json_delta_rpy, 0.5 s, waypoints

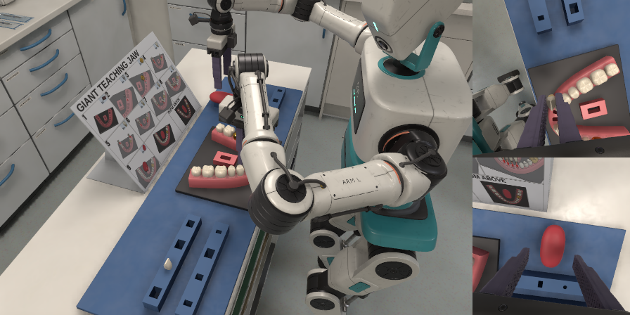R 539 -241 126, 0 -1 -100, -13 -99 1, 76. L 393 141 144, 0 1 -100, 97 -25 0, 16. Base. Camera 298 786 799, 13 -70 -70, -98 -19 0

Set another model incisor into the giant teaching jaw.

{"right": {"position": {"x": -0.5, "y": 0.5, "z": 0.4}, "rotation": {"roll": 0.4, "pitch": -0.2, "yaw": -0.1}}, "left": {"position": {"x": -19.9, "y": -75.3, "z": -22.6}, "rotation": {"roll": -0.5, "pitch": 0.1, "yaw": -3.2}, "grip": 0.00}, "base": {"forward": -0.1, "left": -0.1, "turn_left": 0.0}}
